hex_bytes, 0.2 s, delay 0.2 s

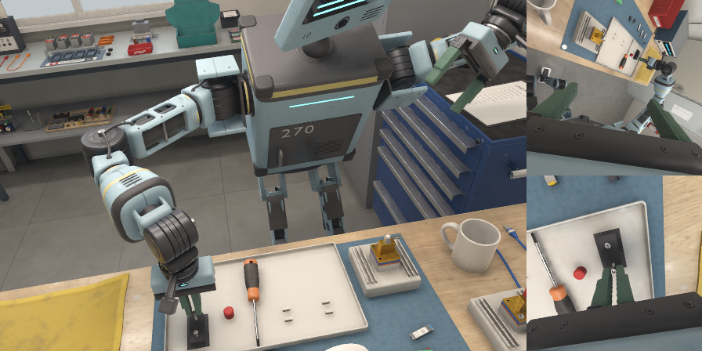R -190 686 468, 0 100 0, -99 0 -16, 8. L 332 376 717, -64 71 -29, -64 -70 -30, 110. Base. Camera 740, -4 61 79, 100 7 0

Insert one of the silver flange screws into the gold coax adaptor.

7CE672695800800800F39800800800800800800000800800800
